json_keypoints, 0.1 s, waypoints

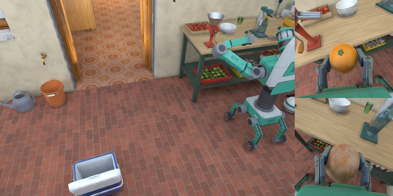R 434 -188 932, 80 17 -57, 21 -98 0, 65. L 435 187 933, 80 -17 -57, -21 -98 0, 63. Base. Camera -1209 1560 1969, 71 -18 -68, -25 -97 -1
{"right": {"points": [338.1, -209.2, 1000.8, 425.2, -146.6, 932.0, 443.4, -230.1, 932.2]}, "left": {"points": [339.0, 208.3, 1001.8, 426.2, 146.8, 933.0, 443.8, 228.0, 932.7]}, "base": [0.0, 0.0, 0.000]}

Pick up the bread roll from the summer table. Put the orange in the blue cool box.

{"right": {"points": [338.2, -212.5, 1000.1, 425.1, -149.5, 931.6, 443.7, -232.4, 931.7]}, "left": {"points": [338.8, 205.2, 1002.5, 427.4, 148.5, 933.9, 442.6, 221.1, 933.5]}, "base": [-2.7, 4.9, 0.000]}
